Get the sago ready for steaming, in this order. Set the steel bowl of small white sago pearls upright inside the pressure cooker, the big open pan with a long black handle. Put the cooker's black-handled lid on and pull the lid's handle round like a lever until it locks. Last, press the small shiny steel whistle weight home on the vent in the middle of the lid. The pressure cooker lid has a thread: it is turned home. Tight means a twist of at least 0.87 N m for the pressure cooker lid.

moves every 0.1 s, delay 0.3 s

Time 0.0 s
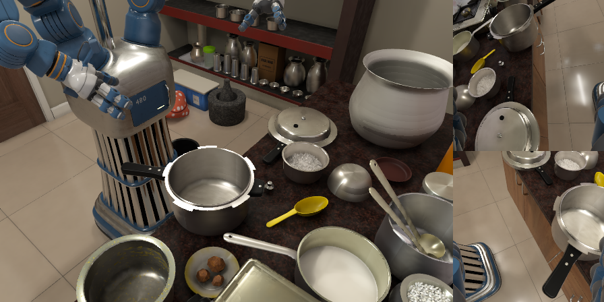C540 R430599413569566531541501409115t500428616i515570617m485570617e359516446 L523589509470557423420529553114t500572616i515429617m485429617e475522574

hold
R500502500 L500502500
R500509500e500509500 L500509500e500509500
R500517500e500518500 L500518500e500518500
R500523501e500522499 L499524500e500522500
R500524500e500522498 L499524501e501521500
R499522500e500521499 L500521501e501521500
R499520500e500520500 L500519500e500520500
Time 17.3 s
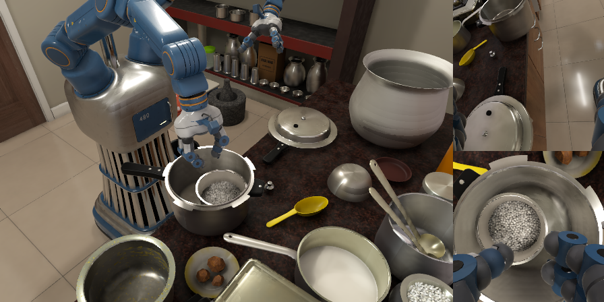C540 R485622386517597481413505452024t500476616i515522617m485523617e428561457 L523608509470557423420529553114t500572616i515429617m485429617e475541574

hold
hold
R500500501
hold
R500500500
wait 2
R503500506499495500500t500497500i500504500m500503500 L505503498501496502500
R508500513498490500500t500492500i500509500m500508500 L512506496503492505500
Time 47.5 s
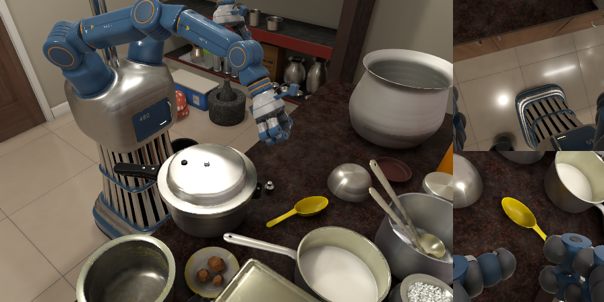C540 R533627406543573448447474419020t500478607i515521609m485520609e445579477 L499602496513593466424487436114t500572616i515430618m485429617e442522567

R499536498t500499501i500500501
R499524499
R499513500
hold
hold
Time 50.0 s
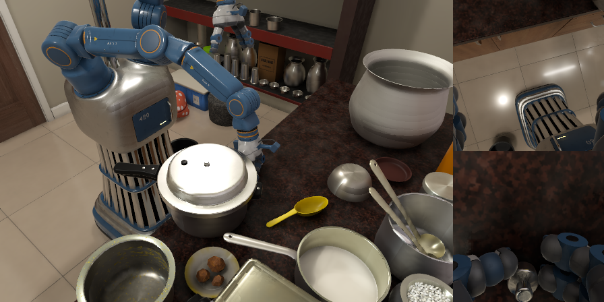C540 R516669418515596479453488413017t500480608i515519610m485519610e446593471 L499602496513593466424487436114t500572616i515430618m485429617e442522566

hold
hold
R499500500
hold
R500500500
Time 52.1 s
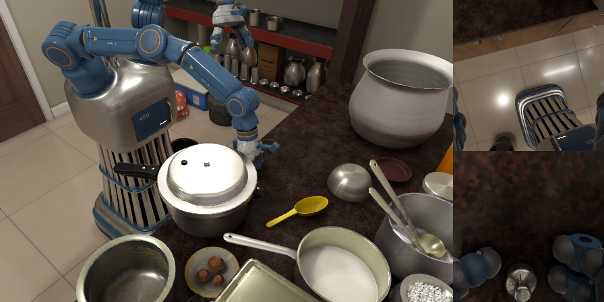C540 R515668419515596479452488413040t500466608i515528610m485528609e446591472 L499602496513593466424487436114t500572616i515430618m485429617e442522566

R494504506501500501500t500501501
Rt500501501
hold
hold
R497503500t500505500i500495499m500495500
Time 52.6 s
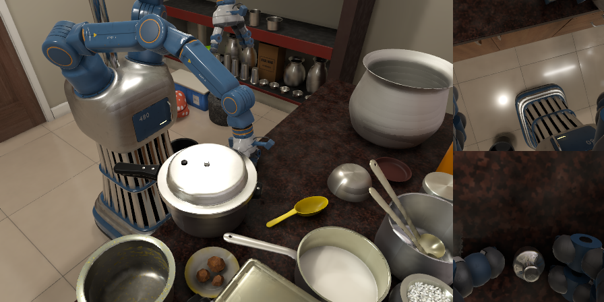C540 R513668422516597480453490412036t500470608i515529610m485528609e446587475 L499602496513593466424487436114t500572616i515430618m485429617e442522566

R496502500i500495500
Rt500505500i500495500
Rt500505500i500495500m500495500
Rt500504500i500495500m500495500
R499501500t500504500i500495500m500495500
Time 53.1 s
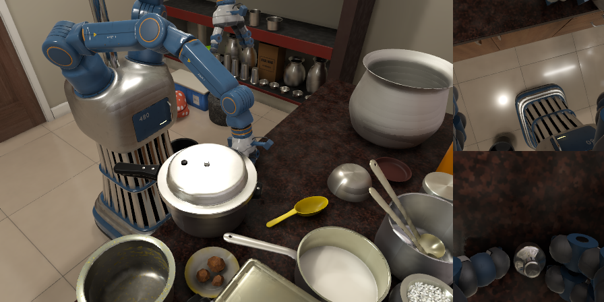C540 R512669422515597481453490412028t500474607i515525610m485525609e446586475 L499602496513593466424487436114t500572616i515430618m485429617e442522566

Rt500504501i500495500m500495500
Rt500504501i500495500m500495500
Rt500499500i500499499m500500499
Rt500501498i500498498m500498498
Rt500503497i500497497m500497497
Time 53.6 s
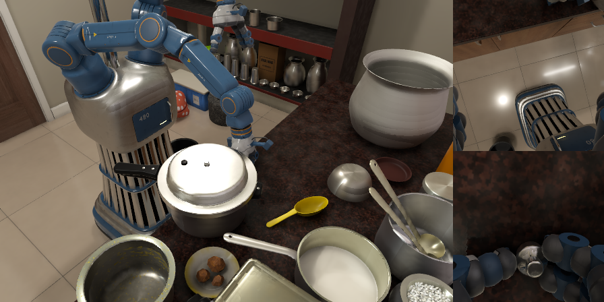C540 R512669422515597481453490412018t500479608i515520610m485519610e446586475 L499602496513593466424487436114t500572616i515430618m485429617e442522566

Rt500504497i499496497
Rt500504498m501496498
hold
R500498500
R500489501
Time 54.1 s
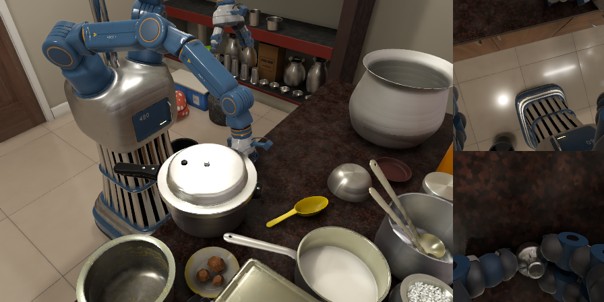C540 R511669422515597481453490412016t500480606i516519609m484519609e446586475 L499602496513593466424487436114t500572616i515430618m485429617e442522566

R501477503
R503466506
R504459507
R503454506
R501450503
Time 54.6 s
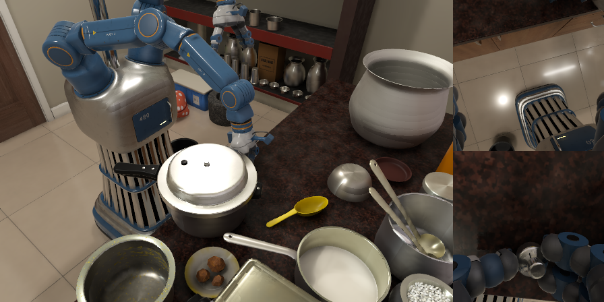C540 R512660423515597481453490412016t500480606i516519610m484519609e445581477 L499602496513593466424487436114t500572616i515430618m485429617e442522566

R500448502
R499448501e493483502
R498448498
R494451493500502500500
R484460481499505501500
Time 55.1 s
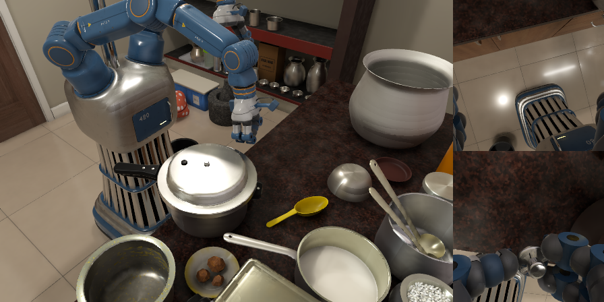C540 R513633425515597480453490412016t500481606i516519610m484519609e441569479 L499602496513593466424487436114t500572616i515430618m485429617e442522566

R475472470499506501500
R470487464500507501500
R468497461499508501500
R467502460499509501500t500502499i498495497m502496497
R468503462499509501500
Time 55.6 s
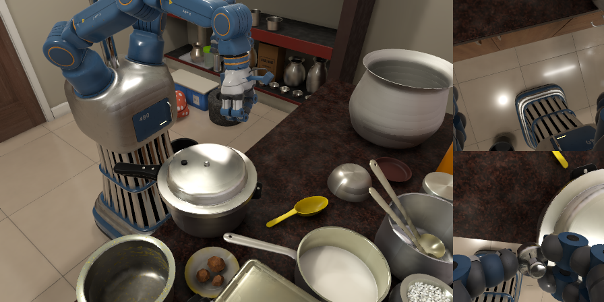C540 R503615413512597479446488417016t500481606i516519610m484519609e436562473 L499602496513593466424487436114t500572616i515430618m485429617e442522566

R471504466499508501500
R475506470499506501500
R480506477499505501500e498504491
R486506485500504500500
R493503493500502500500
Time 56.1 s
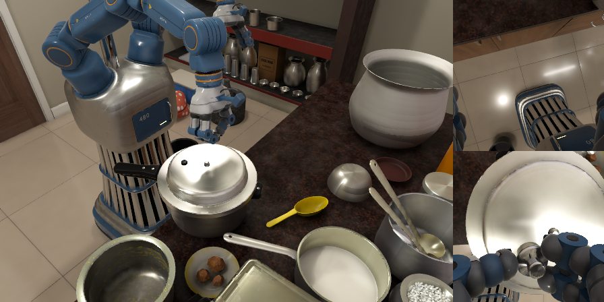C540 R488616394508597476435486425016t500480606i516519610m484519609e432560466 L499602496513593466424487436114t500572616i515430618m485429617e442522566

R498500498
hold
hold
hold
R502506499498500502500
R505513497497500504500t500502500i497496497m503496497
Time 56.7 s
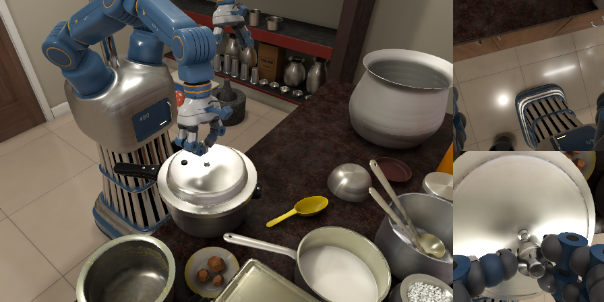C540 R483619388506597475431486429016t500480606i516519610m484519609e431562462 L499602496513593466424487436114t500572616i515430618m485429617e442522566

R505514497497500504500
R502511498498500503500
R500508499
R500506500
hold
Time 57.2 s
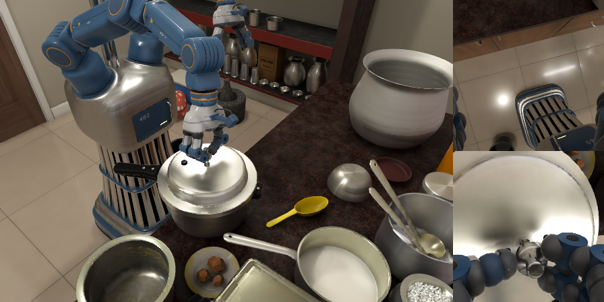C540 R485624387501596471432480429017t500480607i516519610m484519609e434566462 L499602496513593466424487436114t500572616i515430618m485429617e442522566

hold
Rt500502499i498497498m502497498
Rt500501500i499499500m501499500
Rt500499500i500501500m500501500
Rt500498500i500501500m500501500
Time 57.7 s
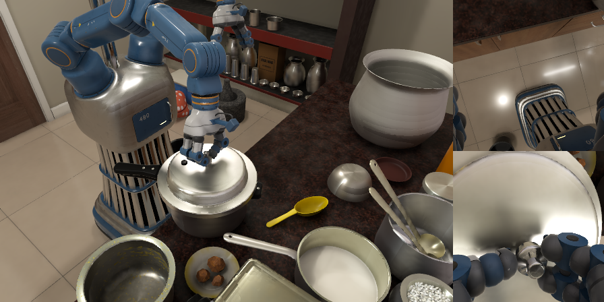C540 R485626387500596471432479429016t500480607i516519610m484519609e435568461 L499602496513593466424487436114t500572616i515430618m485429617e442522566

Rt500497500i500502499m500502499
Rt500497500i500503500m500503500
Rt500494500i500507500m500506500
Rt500495501
Ri499504500
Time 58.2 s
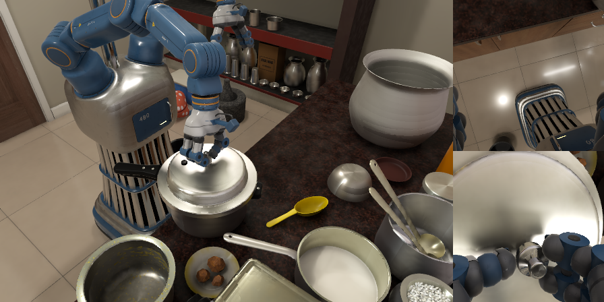C540 R485626387500596471432479429021t500478607i516521609m484521608e435568461 L499602496513593466424487436114t500572616i515430618m485429617e442522566

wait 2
Rt500499500
R499498500m500501501
R499490500
R500481500500500499500
R500480500502502497500
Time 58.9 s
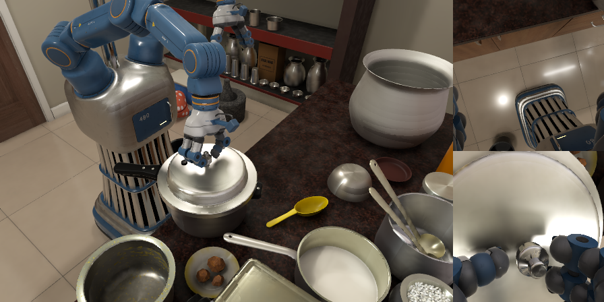C540 R485626387500596471432479429031t500473608i515526610m484526609e435568461 L499602496513593466424487436114t500572616i515430618m485429617e442522566

R499483500505504494500
R499488499508505491500
R499492499509505489500
R499493499510506488500
R498493499510506488500
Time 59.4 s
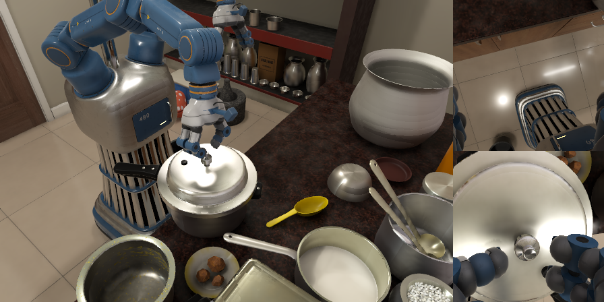C540 R485618387504597474429485431032t500472608i515526610m484526610e432565459 L499602496513593466424487436114t500572616i515430618m485429617e442522566

R499494499509506490500
R499495499507505492500
R499496500505503494500
R499498500503502496500
hold
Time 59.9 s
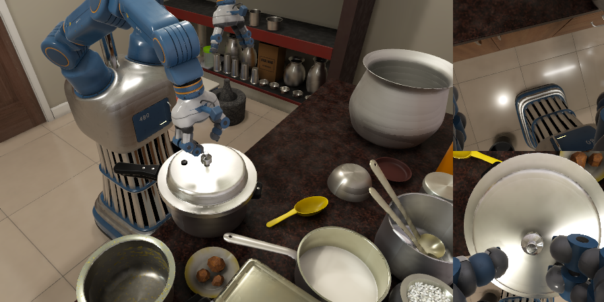C540 R485614386524597492421514440032t500472608i515526610m484526610e425560452 L499602496513593466424487436114t500572616i515430618m485429617e442522566

hold
hold
Rt500505502i500498502m500498502
Rt500517505i499501509m500501509
Rt500529503i498498513m500497513
Rt500533496i497497511m500497511
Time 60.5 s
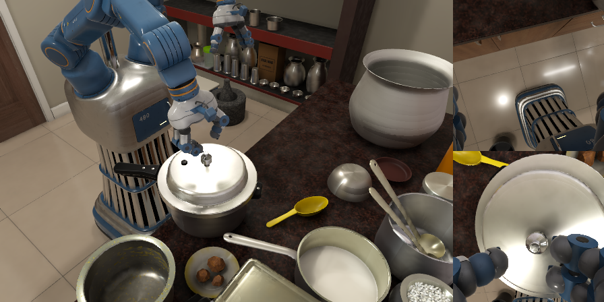C540 R485613386528596495421520442032t500472608i515526610m484526610e424559452 L499602496513593466424487436114t500572616i515430618m485429617e442522566

Ri498496506m500496506
Rt500515493
Rm500497500
Ri500497498m500497498
Rt500497502i501498491m500495490
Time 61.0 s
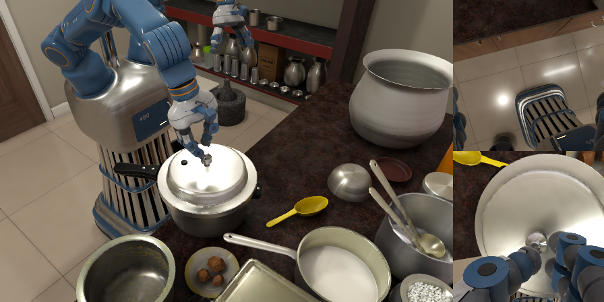C540 R485613386528596495421520442000t500505609i512526624m484526624e424559452 L499602496513593466424487436114t500572616i515430618m485429617e442522566

Rt500492506i502501480m501500480
Rt500491506i503504475m501507475
Rt500495504i502507481m501509480
Rt500496503i501506488
Ri500505495
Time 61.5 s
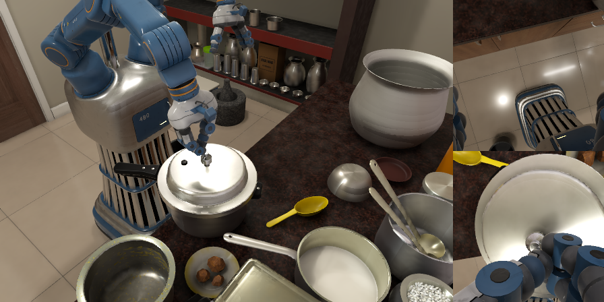C540 R485613386528596495421520442000t500505610i514520612m484519611e424559452 L499602496513593466424487436114t500572616i515430618m485429617e442522566

Rt500498501m500503498
Ri500502499
R500501500503503498500
R499502500506506496500
R499504499509508495500
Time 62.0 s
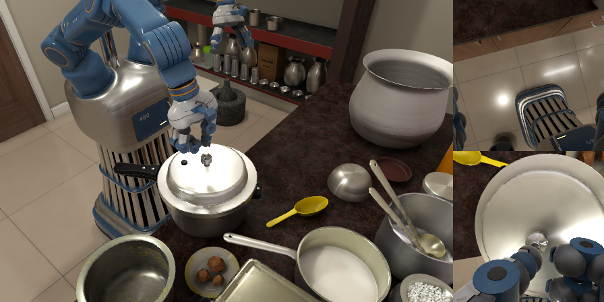C540 R485613386528596495421520442004t500500614i515526596m485527595e424559452 L499602496513593466424487436114t500572616i515430618m485429617e442522566

R499505500512510494500
R499505500511510494500
R499504500509509495500
R499506500506506497500
R500508500503502499500
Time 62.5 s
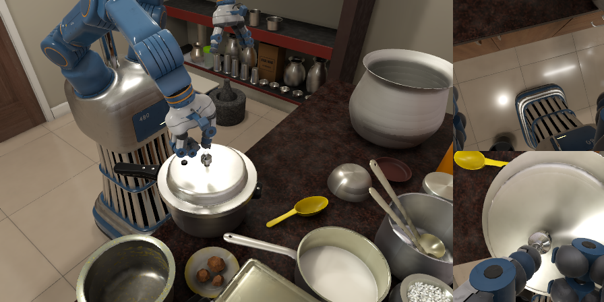C540 R484615386536593505416535458006t500499614i515527595m485528595e421561447 L499602496513593466424487436114t500572616i515430618m485429617e442522566

R500509501
R500508500
R499508500t500499501
R499511500
R500513500t500500501
